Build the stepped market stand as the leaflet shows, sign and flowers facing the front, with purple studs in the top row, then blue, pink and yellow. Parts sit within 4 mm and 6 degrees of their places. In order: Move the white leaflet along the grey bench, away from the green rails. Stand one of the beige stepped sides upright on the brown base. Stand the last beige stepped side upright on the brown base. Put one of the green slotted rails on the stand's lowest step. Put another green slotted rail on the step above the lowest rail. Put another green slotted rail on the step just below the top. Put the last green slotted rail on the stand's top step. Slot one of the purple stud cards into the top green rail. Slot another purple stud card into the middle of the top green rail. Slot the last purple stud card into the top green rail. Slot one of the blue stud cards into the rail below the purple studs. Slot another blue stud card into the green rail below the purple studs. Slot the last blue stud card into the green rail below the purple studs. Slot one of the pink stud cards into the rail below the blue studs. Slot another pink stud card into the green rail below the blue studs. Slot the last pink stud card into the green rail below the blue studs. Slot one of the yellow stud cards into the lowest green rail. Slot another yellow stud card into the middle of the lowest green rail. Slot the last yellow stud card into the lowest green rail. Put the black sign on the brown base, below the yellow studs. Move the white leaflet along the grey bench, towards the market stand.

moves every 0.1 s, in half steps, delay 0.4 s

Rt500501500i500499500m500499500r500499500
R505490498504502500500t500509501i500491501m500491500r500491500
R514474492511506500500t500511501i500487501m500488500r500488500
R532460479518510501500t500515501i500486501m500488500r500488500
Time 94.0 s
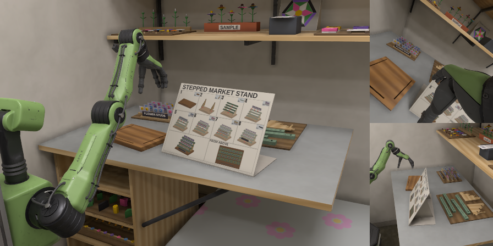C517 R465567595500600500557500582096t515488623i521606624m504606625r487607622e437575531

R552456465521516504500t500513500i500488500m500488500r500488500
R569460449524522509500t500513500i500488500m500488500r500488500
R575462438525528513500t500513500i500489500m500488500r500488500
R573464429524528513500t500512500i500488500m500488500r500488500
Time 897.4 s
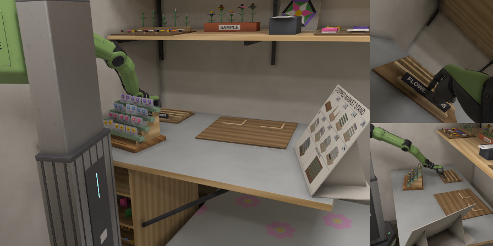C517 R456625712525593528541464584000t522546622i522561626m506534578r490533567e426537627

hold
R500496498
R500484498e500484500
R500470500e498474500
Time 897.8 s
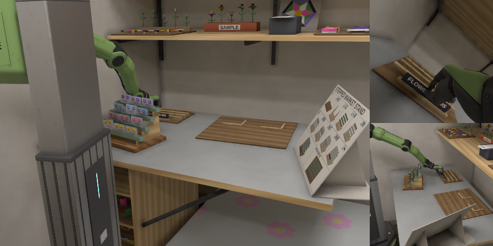C517 R456625712525593528541464584000t521547622i520561627m506534578r490533567e425537627

R498468500e498470500
R500480498e500480500
hold
R500500500
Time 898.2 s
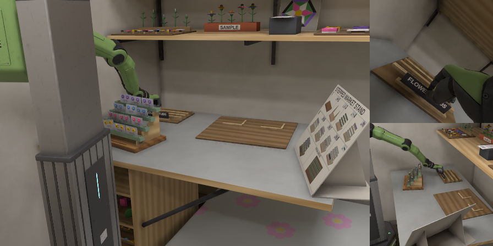C517 R456623712525593528541464584000t521547622i519561627m506534578r490533567e426536627

hold
hold
hold
R504478506504500496500
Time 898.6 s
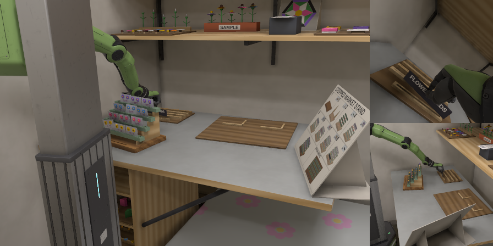C517 R456619711525593528541464584000t521547622i519561627m506534578r490533567e426531627

R505458514510502493500
R505442524517504489500
R504432534521506483500
R500420542527508479500
R494412546533510478500
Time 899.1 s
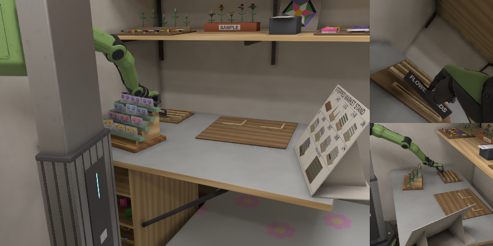C517 R457618712526592529541462583000t521547622i519561627m506534578r490533567e426530627

R486408541537512478500
R480406533539514478500
R475404525541514478500
R473402515541514480500
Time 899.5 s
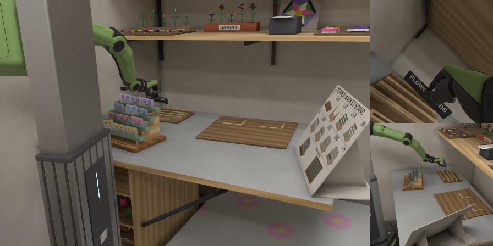C517 R458602720538583542538445574000t521547622i519561627m506534578r490533567e425523631

R472400507541512478500
R472402501537510478500
R478418497531506482500
R484436495523504485500
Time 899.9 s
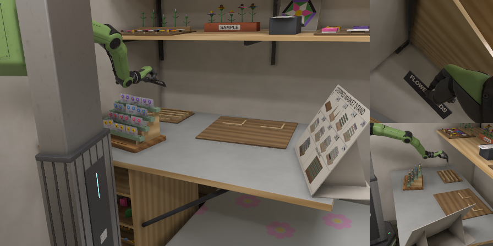C517 R455581728554560558533421551000t521547622i519561627m506534578r490533567e420520635

R490456495515502489500
R494472498508502494500
R498486498504502498500
R500494498502500498500
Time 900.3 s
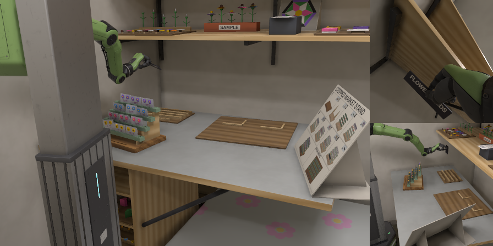C517 R450561729566534567523406525000t522547622i519561627m506534578r490533567e415517639

R500500498
hold
hold
B506500490
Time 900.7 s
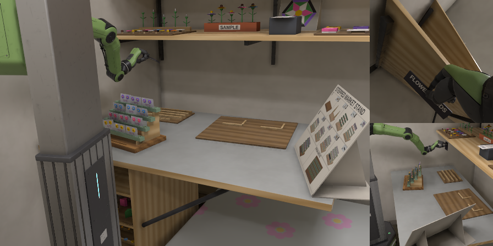C517 R448554729569525568518403517000t522547622i519561627m506534578r490533567e414515640

B516500472
R500500500 B525499454
B531498444
R502500500 B533498442
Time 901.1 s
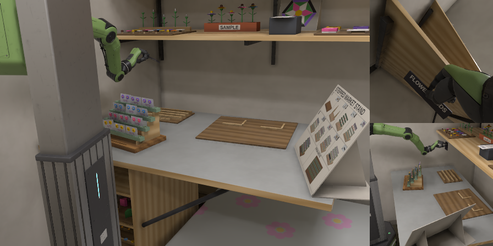C517 R448554729569525568518403517000t522547622i519561627m506534578r490533567e414515640

B529499449
B521499463
R500500500 B511500480
R500500500 B503500492
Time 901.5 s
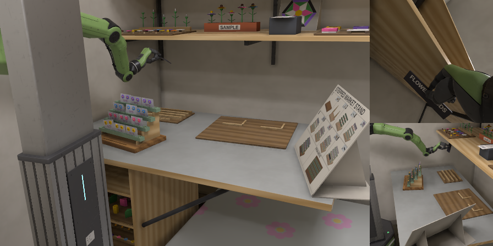C517 R467553721578525558520403514000t522547622i519561627m506534578r490533567e419515638

R498500500 B499500490
B499500479
R502500498 B500500468
R503498497 B500500458
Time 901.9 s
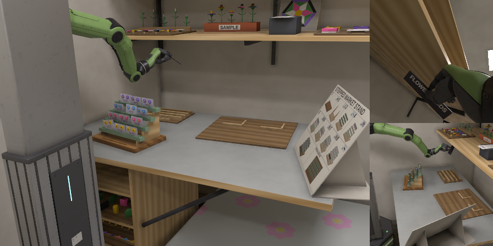C517 R478554715583525550521403512000t522547622i519561627m506534578r490533567e424515636

B500500449
R503500497 B500500441
B500500435
B500500429
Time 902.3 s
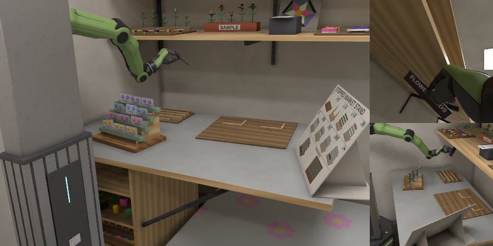C517 R492554706586524544522403511000t522547622i519561627m506534578r490533567e430515633

R501498497 B500500425
B500500422
B500500421
B500500421
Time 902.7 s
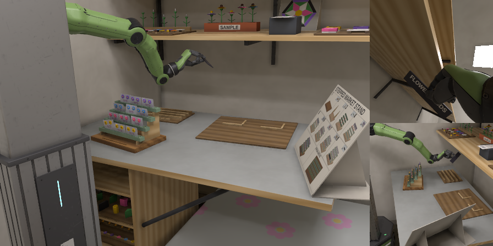C517 R523554680593524527524403506000t522547622i519561627m506534578r490533567e448515620

B500500422
B500500425
B500500429
B500500435
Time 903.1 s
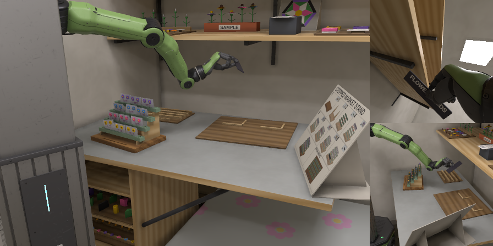C517 R556554638597524505524403501000t522547622i519561627m506534578r490533567e468515599

B500500441
R498498503 B500500449
B500500457
B500500467
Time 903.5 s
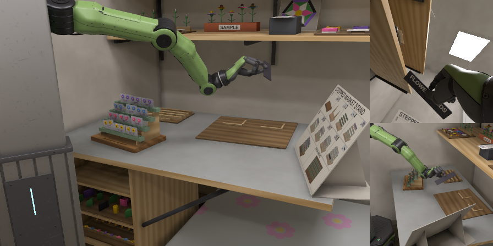C517 R576554594596524483524403495000t522547622i519561627m506534578r490533567e482515574

R498500503 B500500477
B500500488
R497498505 B498500498
B490500505
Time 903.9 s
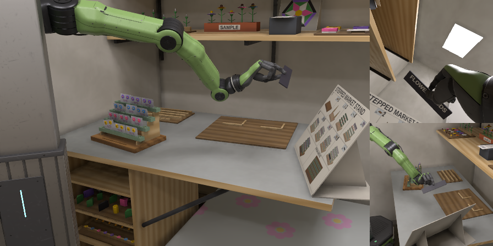C517 R584554562592524469523403492000t522547622i519561627m506534578r490533567e488515555

B478500512
B465499518
B455499523
R501500494 B447499526
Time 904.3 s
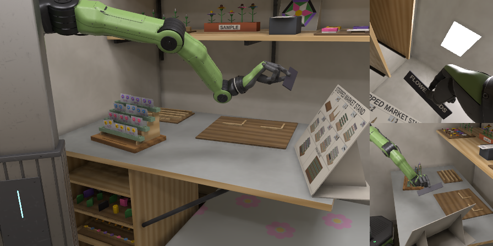C517 R585554556591524466523403491000t522547622i519561627m506534578r490533567e489515550

B441498529
R499500502 B437498532
B436498531
B438498530
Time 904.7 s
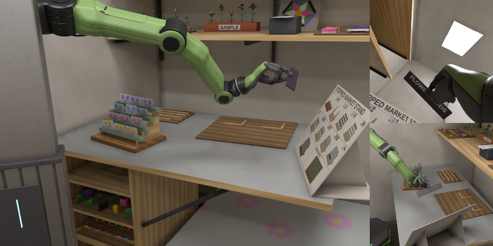C517 R586553552593524471523403492000t522547622i519561627m506534578r490533567e491515542

B442498529
B448499525
B457499520
B468499516
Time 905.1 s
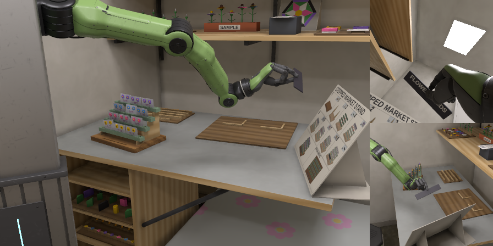C517 R589554547595524481524403494000t522547622i519561627m506534578r490533567e496515528

R499498502 B480499510
B492500504
B499500507
B501500518
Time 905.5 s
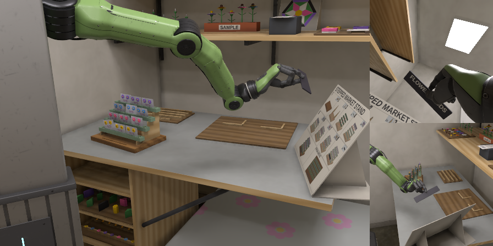C517 R593554542596524488524403496000t522547622i519561627m506534578r490533567e501515515

R497500503 B500500532
R497498503 B500500545
B500500554
R497498503 B500500563
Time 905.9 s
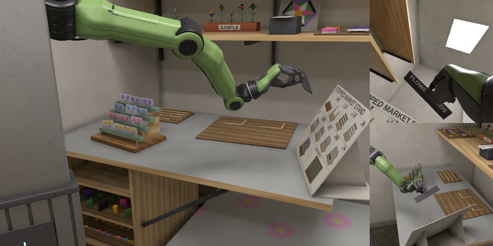C517 R592554544596524490524403497000t522547622i519561627m506534578r490533567e502515513

R497500503 B500500570
B499500573
R497498500 B499500575
R499498498 B500500575
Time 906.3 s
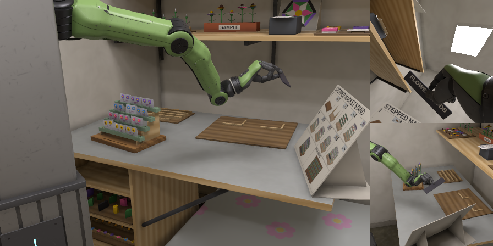C517 R578554572597524504524403500000t522547622i519561627m506534578r490533567e494515527

B500500573
B500500567
B500500560
B500500551
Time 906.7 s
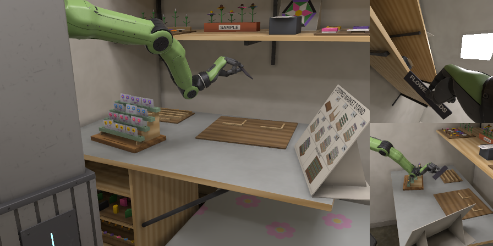C517 R548554611594524525524403506000t522547622i519561627m506534578r490533567e477515548

R503500497 B500500541
R503500497 B500500529
R503500497 B500500516
R505500497
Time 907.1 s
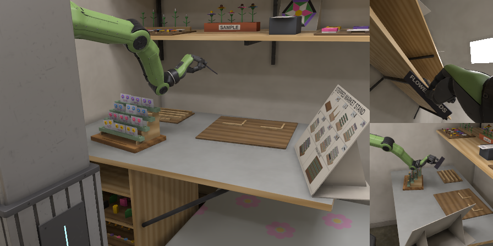C517 R515554639587524543522403510000t522547622i519561627m506534578r490533567e457515564

hold
hold
hold
hold
